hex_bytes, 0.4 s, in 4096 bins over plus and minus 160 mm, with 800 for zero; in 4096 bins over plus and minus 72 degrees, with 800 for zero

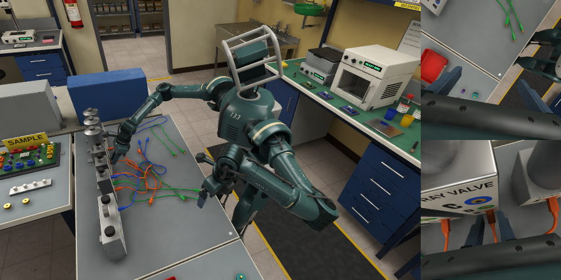R -473 881 918, -47 86 -20, -41 -1 91, 27. L 32 648 523, -18 97 19, 71 -1 70, 110. Base. Camera 940, 2 62 78, 100 -3 0

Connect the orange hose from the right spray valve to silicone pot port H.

81C8A048E7547FE922C1A800800800800800800000800800800
